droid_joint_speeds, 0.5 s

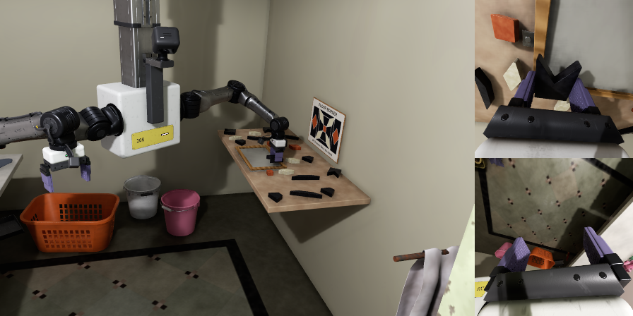R joints 154 84 -134 111 103 -106 27, 378 -492 1131, 0 0 -100, 0 -100 0, 94. L joints 82 105 -101 107 86 -71 -118, 283 618 883, 0 0 -100, -86 52 0, 58. Torso joints 302. Base. Camera 1373 -891 1636, -62 69 -39, 73 69 6

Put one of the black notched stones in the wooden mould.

[0.00, 0.00, 0.00, 0.00, 0.00, 0.00, 0.00, 0.00, -0.02, 0.02, -0.02, -0.01, 0.00, 0.03, -0.03, 0.47, 0.000, 0.000, 0.000, 0.000]
